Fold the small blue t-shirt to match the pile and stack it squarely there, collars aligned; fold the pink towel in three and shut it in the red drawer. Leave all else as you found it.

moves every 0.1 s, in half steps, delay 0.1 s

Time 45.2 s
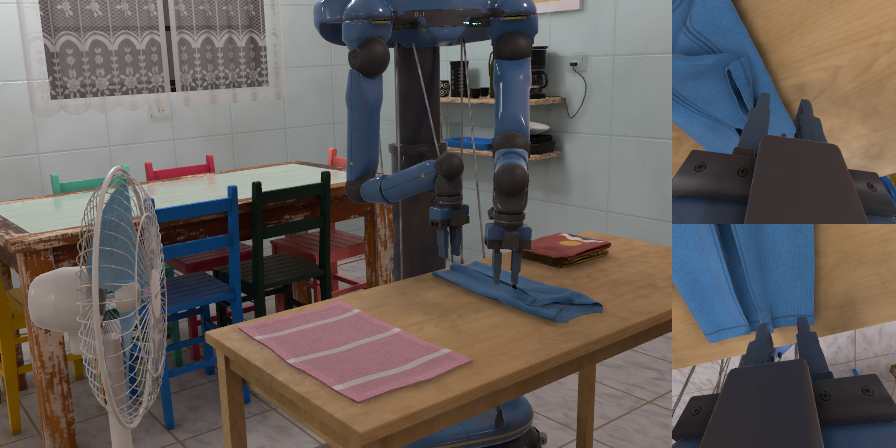C513 R569628709500600500414499450029e515589764 L590627643495600500400495503030e611562721

B512471534
B518459549
B522452556
B523452557
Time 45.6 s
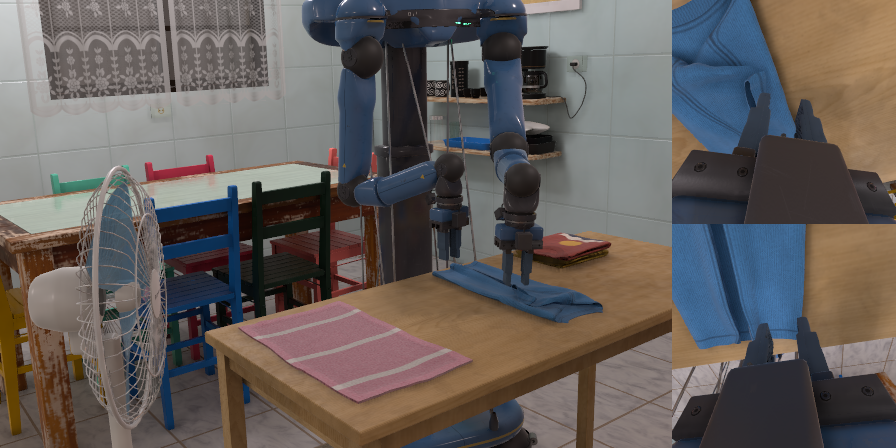C513 R565628696500600500423500437029e505589745 L597627635495600499401495487030e607562716

B520458550
B514469538
B507484521
hold
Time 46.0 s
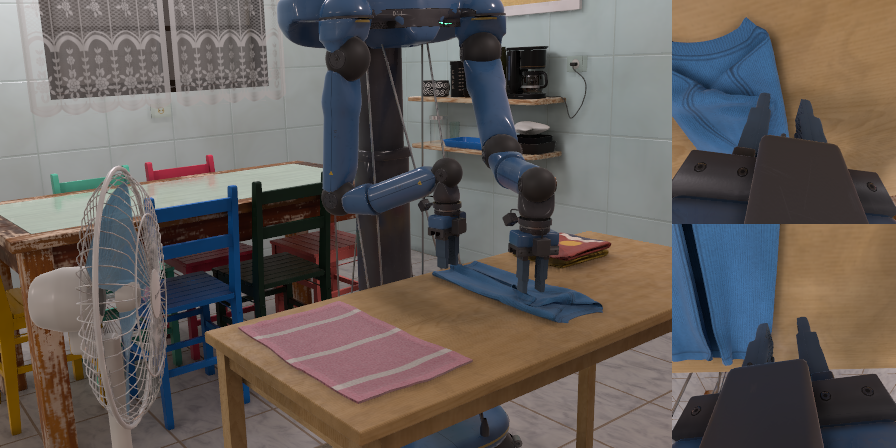C513 R565628686500600500429500429029e499589727 L602627629495600499403495478030e603562710

hold
hold
hold
hold
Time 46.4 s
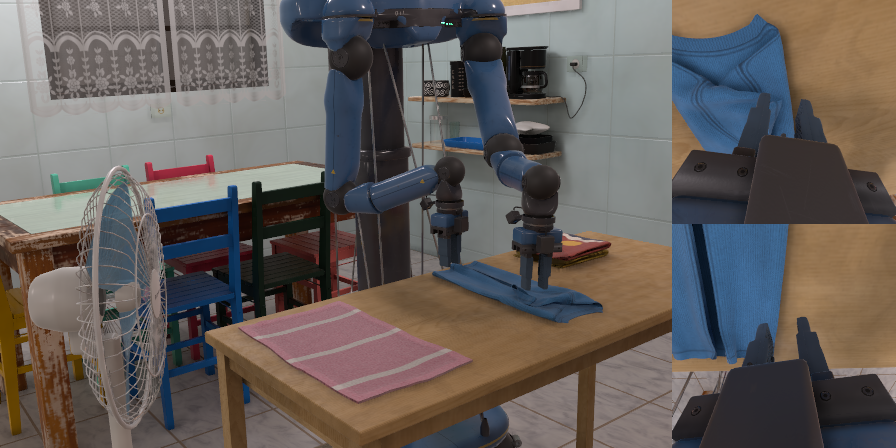C513 R566628688500600500429499430029e500589728 L603627631495600499403495478030e604562711

hold
hold
hold
hold
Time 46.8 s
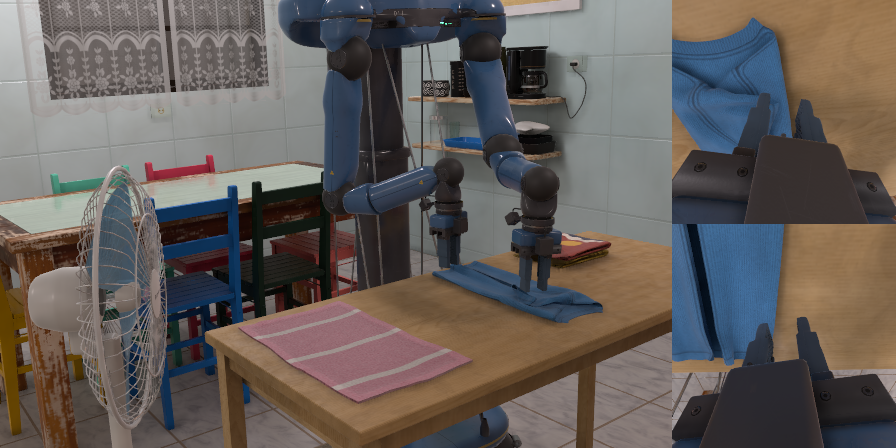C513 R565628688500600500429500430029e499589728 L602627630495600499403495478030e603562710

hold
R498500504500494500504 L505500524500506500503
R495500507500486500500 L510498551500514500500
R493500511500482500500 L512498569500518500500
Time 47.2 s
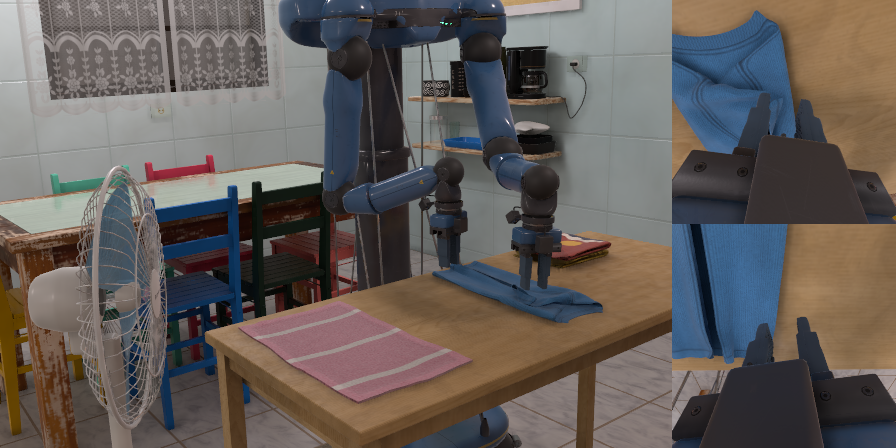C513 R565628689500600500433500426029e498589728 L603627635495600499402495483030e604567716

R496498515500480500500 L512498575500518498500
R496498517500478500500 L513498581500520498503
R494500517500476500500 L511500585500524500500
R494502515500474500500 L510500587502526500500
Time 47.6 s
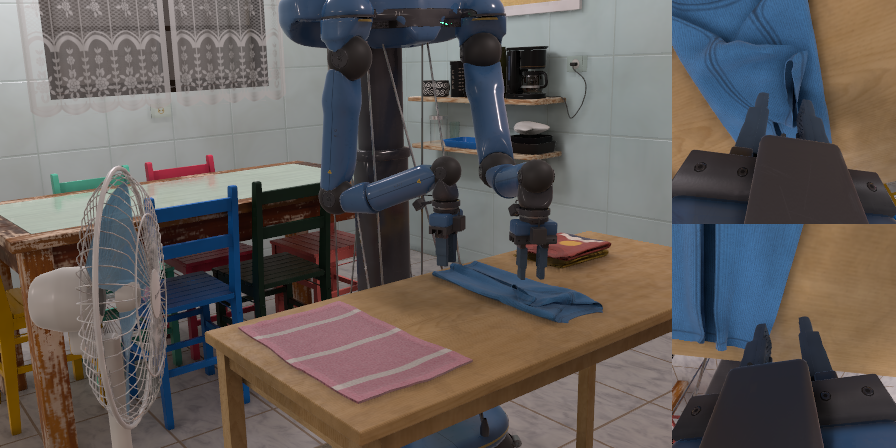C513 R564628692500600500446500416033e496589729 L606626653496600499400496499033e604579732

R494502515500472500500 L508500592502528498500
R494502517500470500500 L506502592500528498500
R494502519500468500500 L502502594500530500500
R496502519500468500500 L498502593502530500500
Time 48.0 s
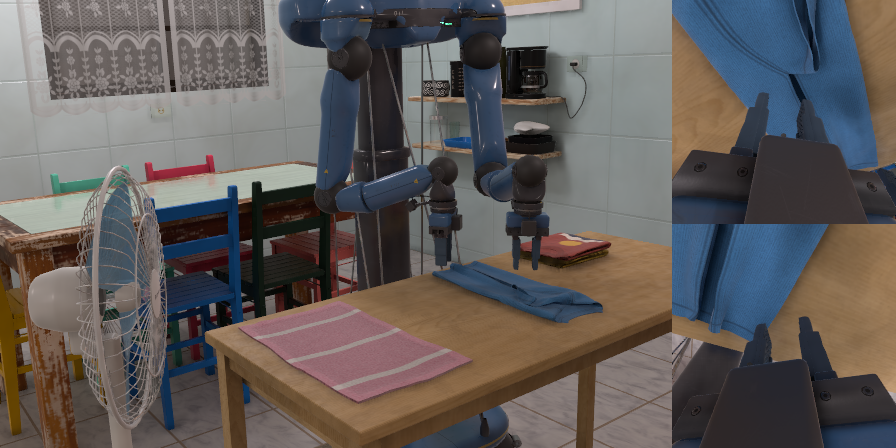C513 R562629696500600500469500405033e493588730 L607626675497600499403497524033e604586751

R498502518500468500500 L496504591502532498500
R498504518500466500500 L494506587500532498500
R498504518500466500500 L489506582500532500500
R498504518500466500500 L485506578502532500500
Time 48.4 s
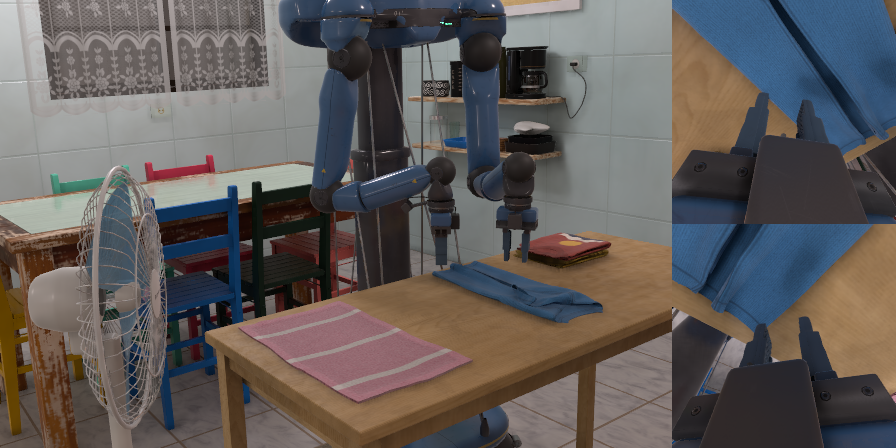C513 R562630700500600499495499400033e490588730 L605627694497600500411498546033e602590769

R500504516502468500500 L482508574502532498500
R502504516502468500500 L479508567500532498500
R502506516500468500500 L477508561500530500500
R504506514500470500500 L474510555500528500500
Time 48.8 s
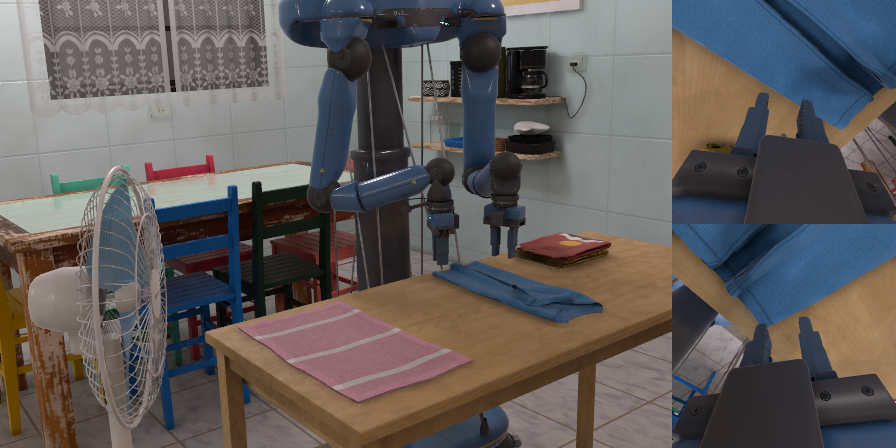C513 R562631703500600500516500401033e488588730 L601629707498600500423499564033e602590785

R503506512500472500500 L473510549500528498500
R503506512500474500500 L473510543500526498500
R503506512500474500500 L472510537500524500500
R503504510500476500500 L473508533500522500500
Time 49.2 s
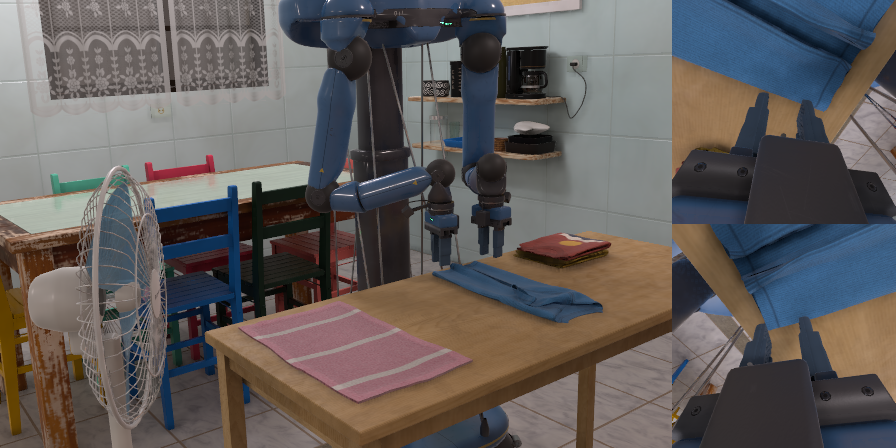C513 R563632706500600500539500408033e488587729 L595631718500600500439500579033e604588795

R503504510500480500500 L473508527500520500500
R505504508500482500500 L474508523500518500500
R505504506500484500500 L478506519500514500500
L487504509500508500500
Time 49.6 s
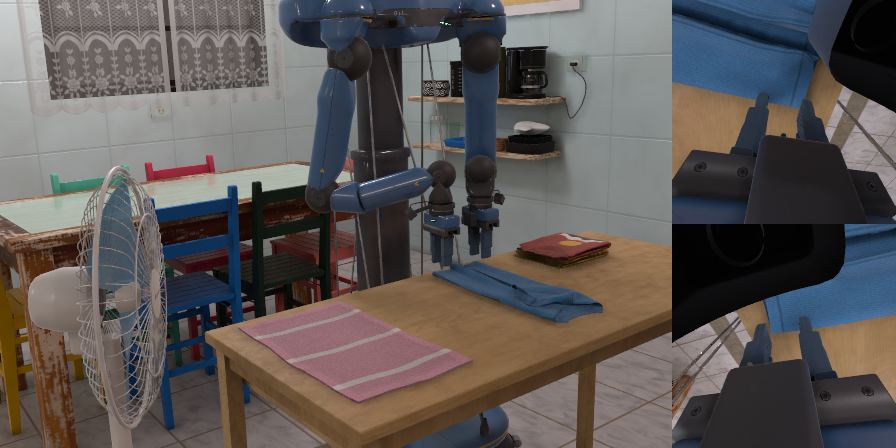C513 R564633708500600500550500413033e488588728 L590633723500600499449501586033e607587800

hold
hold
hold
R500510500502500500504 L502510500500500500503
R502520498 L502520498
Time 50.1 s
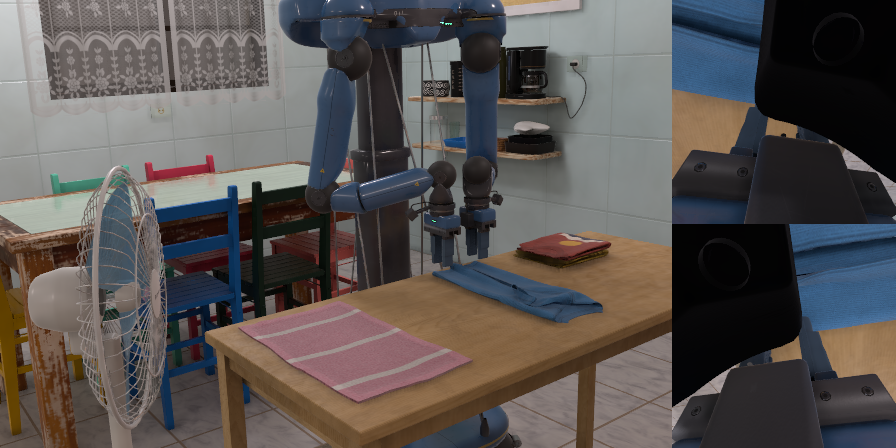C513 R564634707500600500550500413033e488588728 L590634723500600500450500586033e607587800

R502524498500500500500 L502524498
R502522498 L502522496
R500518498 L502518498
R502514498 L500514498
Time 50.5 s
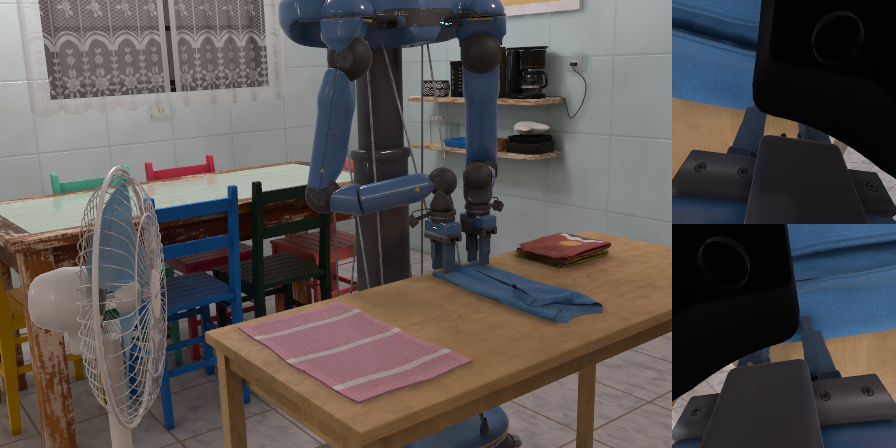C513 R564639707500600500550500414037e488587728 L590639722500600500450500586036e607587800

R500512500 L500512500
R500508500 L500508500
R500506500 L500506500
L500506500
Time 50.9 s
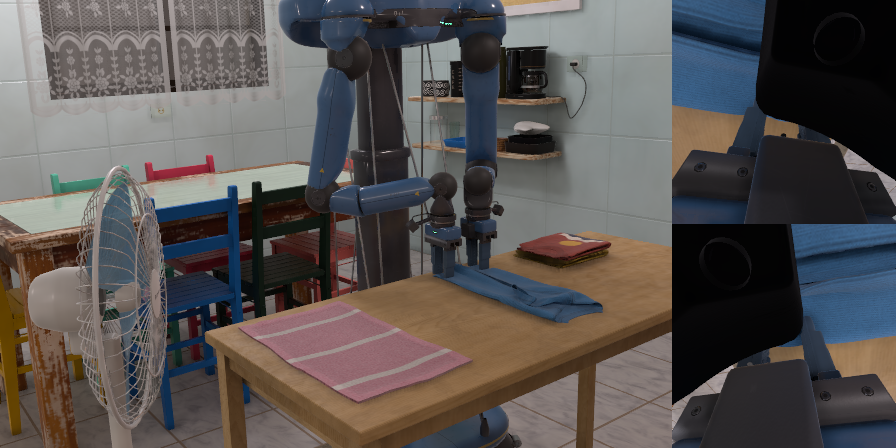C513 R564641707500600500550500413037e488587728 L590640722500600499450501586036e607587800

R500504500
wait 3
R502504498500500500493 L502506500502500500494
R502506496 L502506498502500500490
R502506496 L504506498500500500490
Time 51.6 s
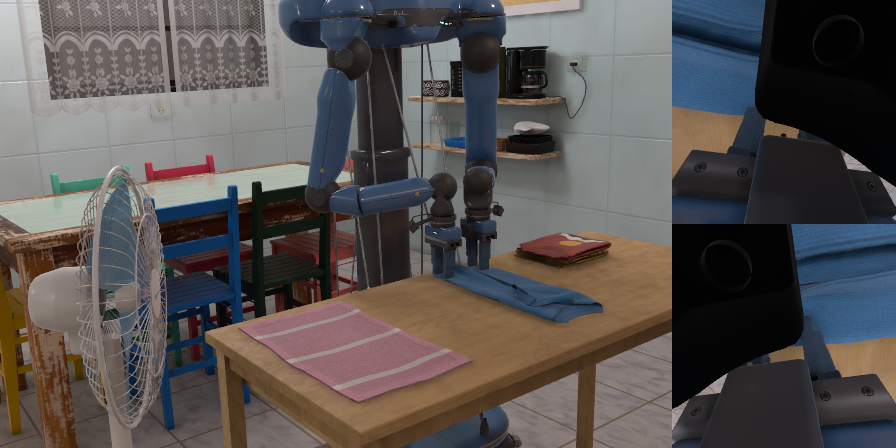C513 R564641707500600500550500414037e488587728 L590641722500600500450500587036e607587799

R504506496500500500490 L504506496500500500490
R503506494 L504506496
R501506494500500500490 L504506496500500500490
R503506494500500500490 L505506493
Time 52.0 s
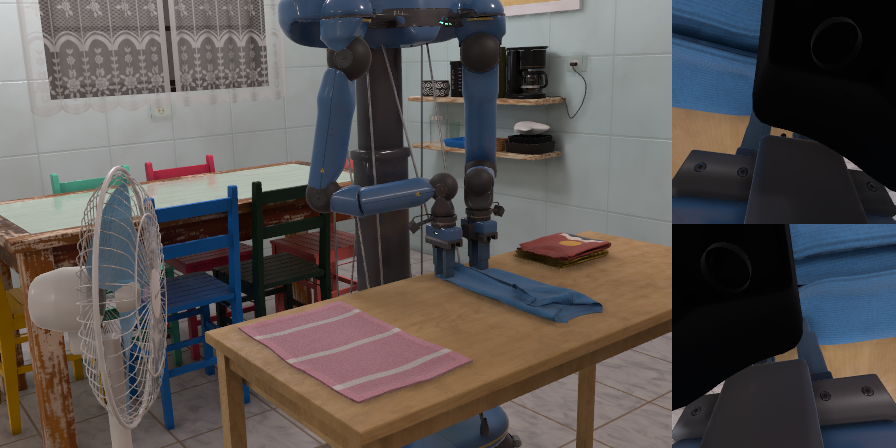C513 R565641706500600500550500414021e488588728 L590641721500600500450500587019e607587799

R503506494500500500497 L503506494500500500497
L503506494
R501506494500500500494 L503506494500500500494
R503506494 L505506493
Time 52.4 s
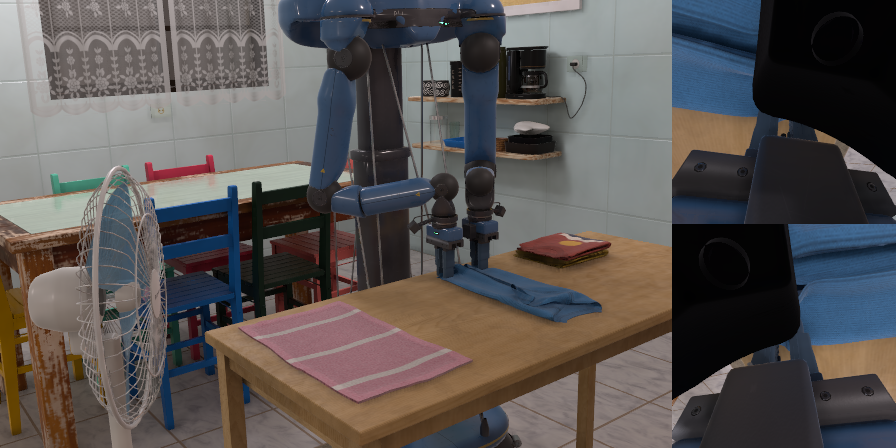C513 R565641705501600500550500414013e489588729 L591641720500600500450500587012e606587798

R503506494500500502494 L504506496500500500494
R503506494498500502494 L504506496500500500494
R503506494 L504506496
R502506496
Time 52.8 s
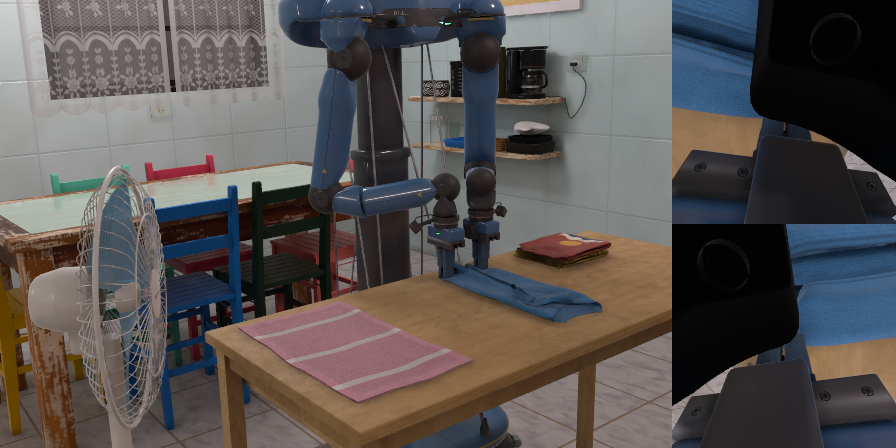C513 R566641704500600500550500414008e490588728 L591640719500600500450500587007e606587798

hold
hold
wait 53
R500492496498500498500 L502494498498500498500
R502480496496500496500 L504480496494500497500
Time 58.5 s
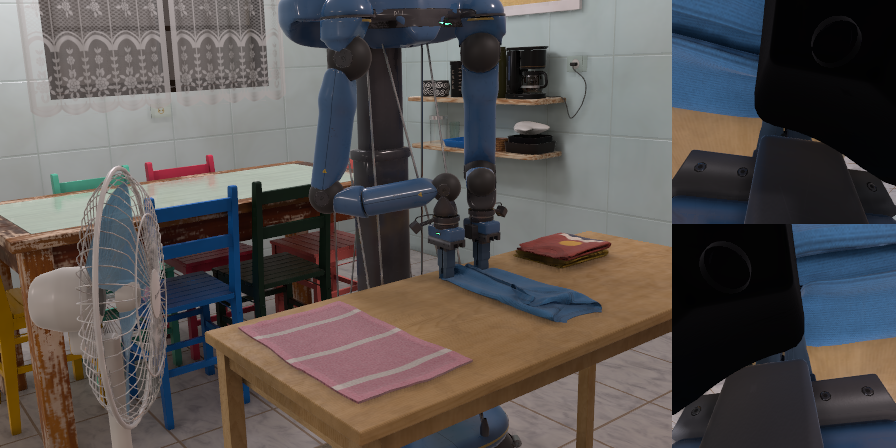C513 R566639704501600499550499414008e490588728 L592639719500600499450501587007e606588798

R502472496493500495500 L504470496491500495500
R502466496489500495500 L504466496491500493500
R503462494487500493500 L503462494489500493500
R507460489487500493500 L505460489487500493500
